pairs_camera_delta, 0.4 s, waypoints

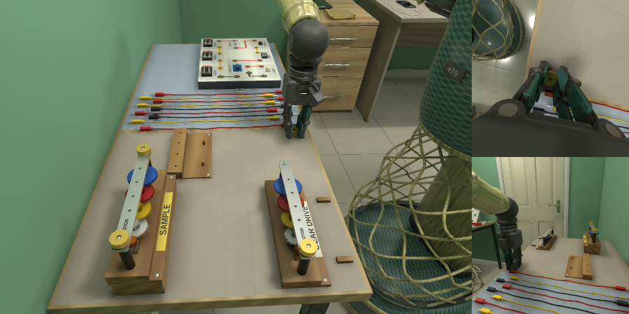R 155 -77 831, -1 77 64, -100 3 -5, 20. Camera 499, 1 -76 -65

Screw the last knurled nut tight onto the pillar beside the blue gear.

position x=-33 y=+16 z=-153 grip=-20
